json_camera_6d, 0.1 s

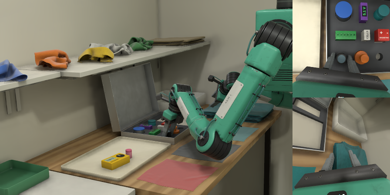R 343 15 2104, -32 43 84, 23 -83 52, 49. L 96 159 1832, -25 86 43, 63 -20 76, 42. Base. Camera 585, -4 -98 -21
{"right": {"position": [0.343, 0.015, 2.104], "rotation": [-0.918, -0.358, -0.168, 0.228, -0.826, 0.515], "gripper": 0.049}, "left": {"position": [0.096, 0.159, 1.832], "rotation": [-0.738, -0.462, 0.492, 0.625, -0.196, 0.755], "gripper": 0.042}, "base": [0.000, 0.000, 0.000]}

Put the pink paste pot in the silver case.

{"right": {"position": [0.343, 0.015, 2.104], "rotation": [-0.918, -0.359, -0.168, 0.228, -0.826, 0.515], "gripper": 0.049}, "left": {"position": [0.095, 0.153, 1.831], "rotation": [-0.738, -0.463, 0.491, 0.626, -0.196, 0.755], "gripper": 0.042}, "base": [0.000, 0.000, 0.000]}
